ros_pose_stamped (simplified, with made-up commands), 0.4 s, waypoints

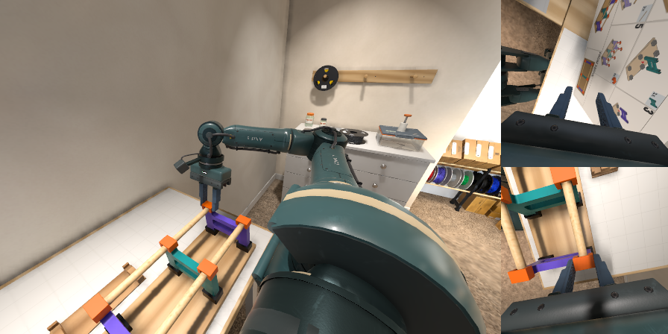R 371 -345 126, 0 22 -98, 100 2 0, 34. L 319 300 227, 0 0 -100, 97 26 0, 45. Base. Head -60 29. Camera 75 -79 463, 44 -75 -49, -86 -50 0
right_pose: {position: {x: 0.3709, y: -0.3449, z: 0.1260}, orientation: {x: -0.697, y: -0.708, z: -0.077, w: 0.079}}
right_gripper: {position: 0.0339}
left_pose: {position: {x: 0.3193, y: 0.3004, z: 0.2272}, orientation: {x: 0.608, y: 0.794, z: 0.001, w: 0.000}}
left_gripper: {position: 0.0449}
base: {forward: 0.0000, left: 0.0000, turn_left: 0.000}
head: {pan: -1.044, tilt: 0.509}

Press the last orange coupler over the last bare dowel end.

right_pose: {position: {x: 0.3701, y: -0.3454, z: 0.1222}, orientation: {x: -0.698, y: -0.708, z: -0.073, w: 0.080}}
right_gripper: {position: 0.0449}
left_pose: {position: {x: 0.3191, y: 0.3005, z: 0.2267}, orientation: {x: 0.608, y: 0.794, z: 0.001, w: 0.000}}
base: {forward: -0.0002, left: 0.0001, turn_left: 0.000}
head: {pan: -1.042, tilt: 0.509}
